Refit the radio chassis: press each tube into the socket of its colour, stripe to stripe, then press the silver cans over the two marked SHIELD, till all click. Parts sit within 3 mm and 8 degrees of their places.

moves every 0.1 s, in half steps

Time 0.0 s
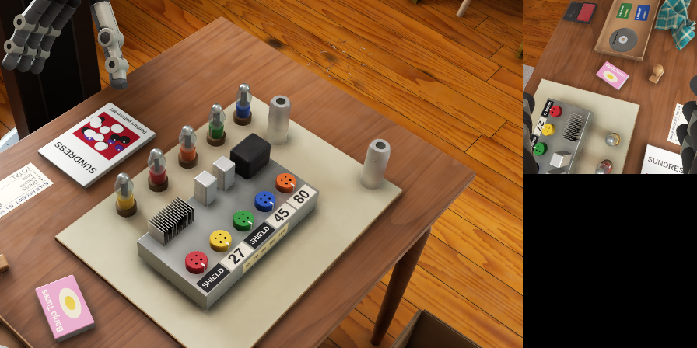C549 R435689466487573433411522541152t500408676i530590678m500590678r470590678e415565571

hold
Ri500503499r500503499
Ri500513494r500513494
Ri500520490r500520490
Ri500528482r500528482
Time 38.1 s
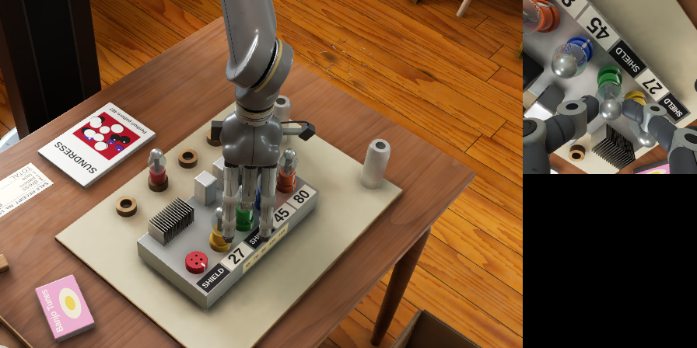C549 R506743453498600498503498400021t500477675i530594676m500522677r470598675e477624535

R500508500
hold
hold
hold
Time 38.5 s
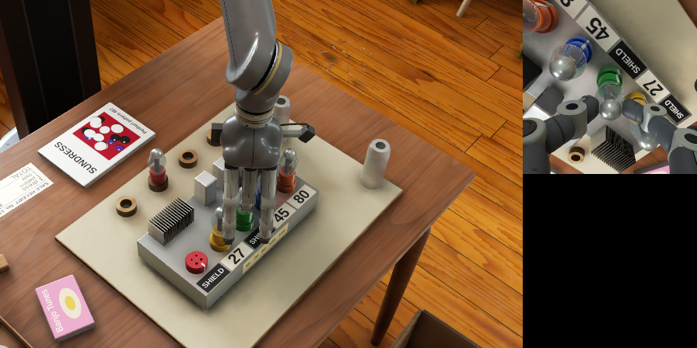C549 R506744453498600497503498400021t500477675i530594676m500522677r470598675e477625534

R500512500
R500522500
R498530501
R498536501
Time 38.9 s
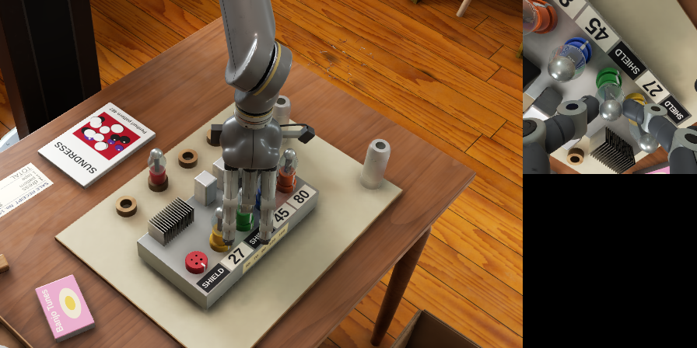C549 R506744453499600497503497400021t500478674i530594676m500522677r470598675e477625534

R498536501
R498532501
R498520501
R498506501
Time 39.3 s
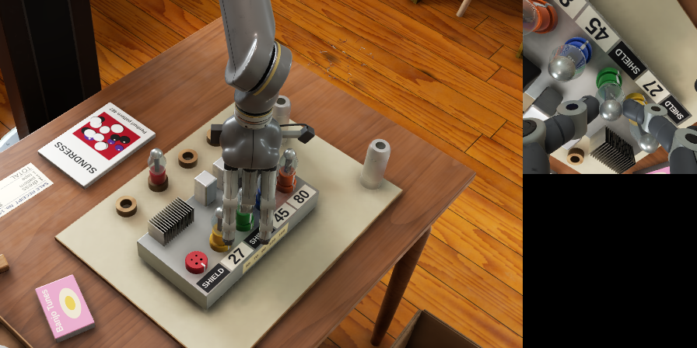C549 R506744453498600497503497400021t500478674i530594676m500522677r470598675e477625534

R500500500
R500498500
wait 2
Rt500514495m500478492
R498500501t500501500m500499500
Rt500499500m500501500
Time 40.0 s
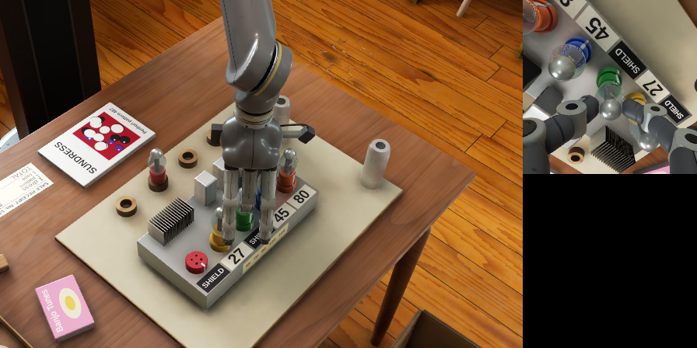C549 R506744453498600497503498400022t500477675i530594676m500523677r470598675e477625534

R500496500t500497500m500502500
R501482502t500496500m500502500
R500464503500502500500t500493500i500509496m500505500r500508496e502482514
R489450509500508500500i500519490r500515491
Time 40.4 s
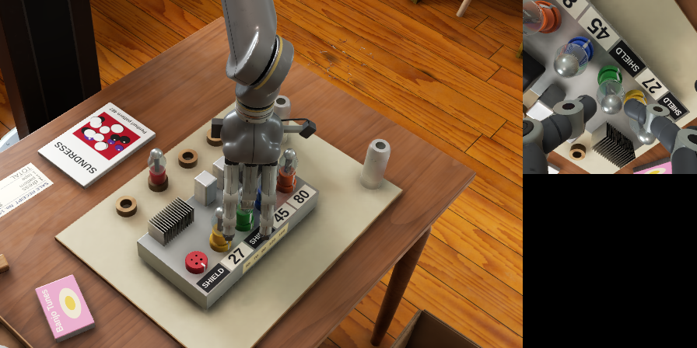C549 R506740453498600497503498400030t500473675i530595675m500526678r470599675e477622536

R479446518500518500500t500495500i500518490r500519487
R458458529500532500500i500516490m500502500r500516488
R443472542502542499500i500513491r500512491
R435482547502550499500i500510492r500508493
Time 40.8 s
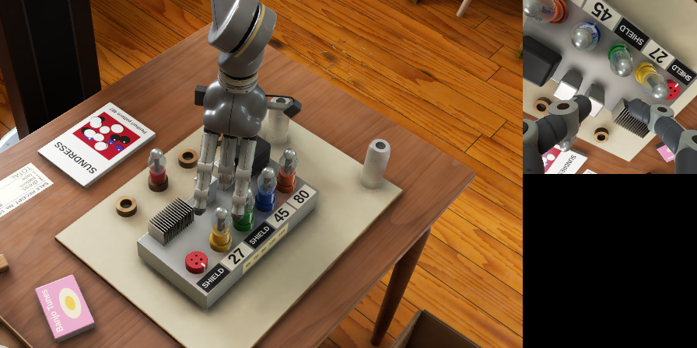C549 R497731460499600498480498402038t500468675i530617663m500530678r470620661e475611543

R435488547502552499500i500507494r500505496
R435496547502554499500i500504496
R435502547502554499500r500504496
R435512547502552499500r500502498e504486531
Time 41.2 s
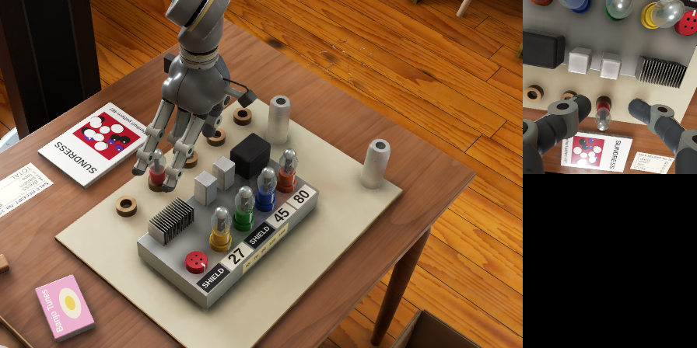C549 R483729470500600499442499419038t500468675i530624657m500530678r470624658e473603551

R436524545503552500500e508496525
R442534543503552500500r500503497
R445542538501550502500
R451548535501540502500
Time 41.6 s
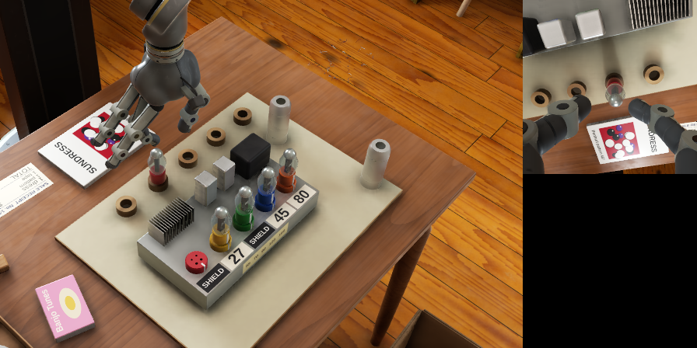C549 R469736480500600500414500448038t500468675i530624657m500530678r470622659e475603555

R461550529500526500500
R478546517500514500500
R490538506
R498522501
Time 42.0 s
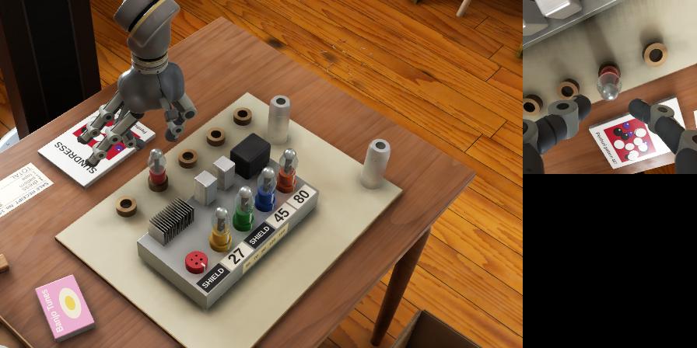C549 R463747484500600500408500460038t500468675i530624657m500530678r470622659e477607552

R502504499500500500500
R500498500
hold
R500502500
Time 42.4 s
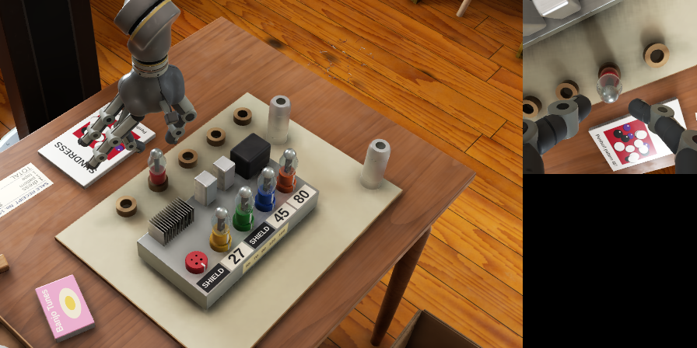C549 R464747484500600500408500460038t500468675i530624657m500530678r470622659e477607552

R500514500
R500526500
R500534500
R500534500t500503500m500496500r500502498
